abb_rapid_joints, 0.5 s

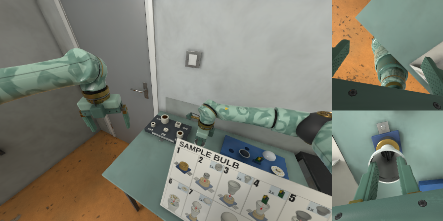R joints 84 47 -94 99 -128 95 -30, 470 -240 106, 0 0 -100, 81 -58 0, 28. L joints 107 36 -91 103 140 -116 106, 450 149 298, 0 0 -100, 0 -100 0, 110. Torso joints 390. Base. Camera 133 -11 591, 79 -11 -60, -14 -99 0
T_ROB_R: MoveAbsJ [83.6,46.9,-94.1,98.9,-127.9,94.5,-29.8], vmax, fine, tool0;
T_ROB_R: g_MoveTo 28.5;
T_ROB_L: MoveAbsJ [107.3,35.9,-90.7,102.6,140.0,-115.7,105.6], vmax, fine, tool0;
T_ROB_L: g_MoveTo 110.0;
Set_torso [389.7];
Set_base [0.0,0.0,0.0];

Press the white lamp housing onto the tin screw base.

T_ROB_R: MoveAbsJ [83.7,47.1,-94.1,99.1,-127.7,94.6,-29.9], vmax, fine, tool0;
T_ROB_R: g_MoveTo 20.5;
T_ROB_L: MoveAbsJ [107.4,35.8,-90.7,102.4,140.1,-115.8,105.6], vmax, fine, tool0;
